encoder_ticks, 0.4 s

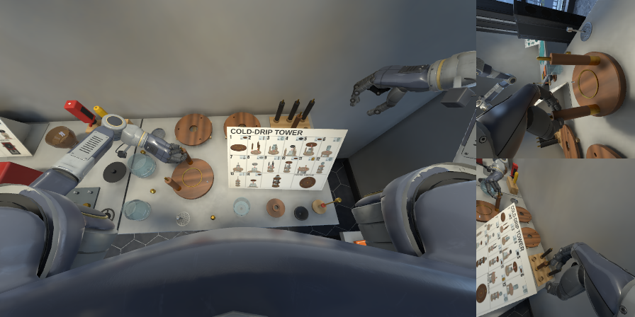R joints 83 59 -48 103 86 -100 -31, 401 -367 393, 4 3 -100, 77 64 5, 33, tips 15 23 125, 24 71 125, 6 71 125, -10 40 66, -22 39 59. L joints 69 56 -100 69 117 -84 -167, 410 213 138, 37 -60 -71, 83 55 -4, 15, tips 16 -33 123, 23 -61 124, 10 -65 125, -10 -43 56, -22 -42 51. Torso joints 709. Base. Head -3 66. Camera 92 -2 767, 41 -2 -91, -5 -100 0
2990,2723,1501,3218,3031,912,1692,33,15,23,125,24,71,125,6,71,125,-10,40,66,-22,39,59,2828,2687,907,2830,3383,1093,151,15,16,-33,123,23,-61,124,10,-65,125,-10,-43,56,-22,-42,51,709,0,0,2048,2015,2798

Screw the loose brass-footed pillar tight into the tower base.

2989,2724,1501,3216,3031,912,1692,33,14,22,125,24,71,125,6,70,125,-10,40,65,-21,39,59,2928,2660,871,2923,3367,1205,239,0,16,-69,105,21,-47,119,5,-44,114,-11,-42,56,-22,-42,51,709,0,0,2048,2015,2797
